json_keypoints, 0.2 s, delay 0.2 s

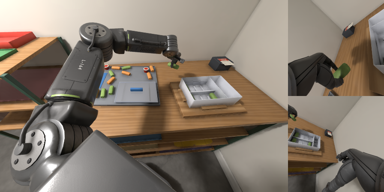R 399 -317 389, 0 0 -100, 100 0 0, 81, tips 13 -10 103, 18 89 104, 3 90 105, -11 90 102, -24 88 86. L 691 185 146, 22 12 -97, -97 14 -20, 14, tips 13 -21 104, 13 -57 105, 6 -38 52, -8 -35 47, -18 -35 43. Base. Head 33 48. Camera 119 42 474, 56 36 -75, 54 -84 0
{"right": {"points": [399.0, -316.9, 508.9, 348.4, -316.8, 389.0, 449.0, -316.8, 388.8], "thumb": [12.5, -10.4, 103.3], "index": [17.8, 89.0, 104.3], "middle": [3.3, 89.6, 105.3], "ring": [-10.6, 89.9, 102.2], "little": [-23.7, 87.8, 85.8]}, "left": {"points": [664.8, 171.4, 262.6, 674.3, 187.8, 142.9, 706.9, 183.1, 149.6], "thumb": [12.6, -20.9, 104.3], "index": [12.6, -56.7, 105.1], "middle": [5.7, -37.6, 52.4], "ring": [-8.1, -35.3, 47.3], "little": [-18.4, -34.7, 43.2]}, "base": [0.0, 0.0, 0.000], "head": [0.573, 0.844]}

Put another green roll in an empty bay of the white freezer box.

{"right": {"points": [398.8, -316.9, 509.0, 348.4, -316.8, 389.1, 449.0, -316.8, 389.0]}, "left": {"points": [666.3, 66.7, 260.4, 694.7, 71.2, 143.5, 711.8, 62.3, 149.0], "thumb": [13.5, -33.2, 101.5], "index": [14.6, -45.6, 102.3], "middle": [5.7, -37.6, 52.3], "ring": [-8.2, -34.9, 47.5], "little": [-17.9, -33.9, 43.8]}, "base": [0.2, 0.0, 0.000]}
